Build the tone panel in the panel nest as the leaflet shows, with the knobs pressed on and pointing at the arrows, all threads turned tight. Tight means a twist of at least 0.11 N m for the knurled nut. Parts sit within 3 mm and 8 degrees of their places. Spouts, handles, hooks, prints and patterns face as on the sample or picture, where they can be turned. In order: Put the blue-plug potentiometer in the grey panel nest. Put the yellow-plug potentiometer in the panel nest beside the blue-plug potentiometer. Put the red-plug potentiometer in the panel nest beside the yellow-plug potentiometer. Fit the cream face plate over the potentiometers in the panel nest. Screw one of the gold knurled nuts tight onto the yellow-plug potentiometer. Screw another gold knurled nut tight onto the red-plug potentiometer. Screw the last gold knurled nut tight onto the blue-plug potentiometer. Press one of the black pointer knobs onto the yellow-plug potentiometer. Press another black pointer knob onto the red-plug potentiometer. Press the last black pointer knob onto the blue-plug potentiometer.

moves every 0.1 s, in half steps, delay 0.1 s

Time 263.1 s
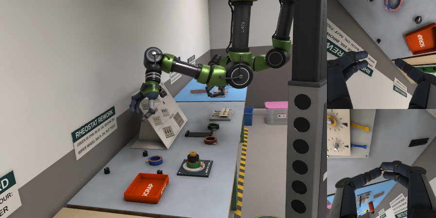C516 R570611699464586535407463494000t500492628i512507630m488510631e642550627 L464582536450587497546523414056t500537634i512464636m488464636e567551545

B484529458
B489519472
B495509486
hold
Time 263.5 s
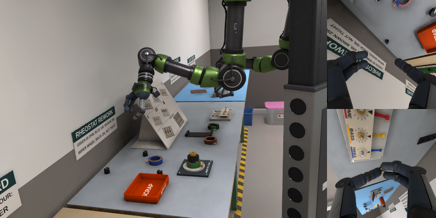C516 R578612694467586538407463502000t500492628i512507630m488510631e644550617 L459582541450587501538523410056t500537634i512464636m488464636e562551541

hold
L503498504
hold
hold
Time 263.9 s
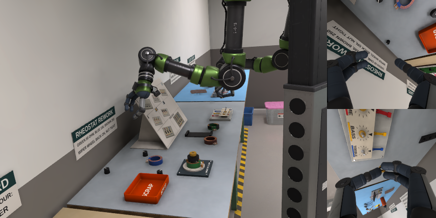C516 R579612696467587538407463503000t500492628i512507630m488510631e644550616 L459581543450587501538523410056t500537634i512464636m488464636e562551541

hold
hold
hold
Ri500500501m500496498
